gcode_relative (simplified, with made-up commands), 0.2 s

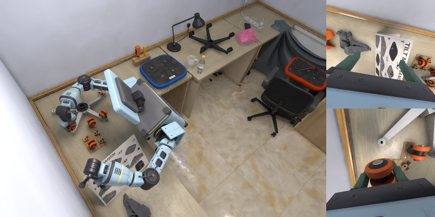R 544 -299 918, 0 1 -100, -95 -31 0, 58. L 571 240 1081, 0 0 -100, 0 -100 0, 110. Base. Camera 598 722 2333, -41 -44 -80, -79 61 7

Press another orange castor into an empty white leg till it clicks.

T1 G91 G1 X-7.4 Y-19.4 Z-16.6 A0.2 B-0.5 C8.7 S48.0
